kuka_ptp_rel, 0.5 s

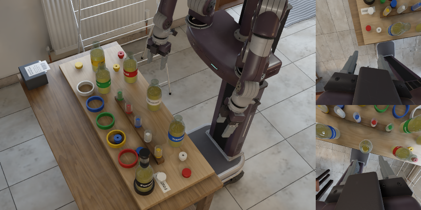R joints -16 9 22 130 4 11 -13, 337 -107 304, 13 5 -99, 42 -91 1, 60. L joints 41 3 24 126 26 24 -85, 304 346 336, 19 -8 -98, -35 -94 0, 60. Torso joints 871. Base. Camera 985 925 1478, -35 -54 -77, -86 51 4

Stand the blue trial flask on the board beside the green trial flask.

R: PTP_REL {A1 -18.20, A2 12.33, A3 -2.15, A4 -14.93, A5 -10.42, A6 6.40, A7 32.18}
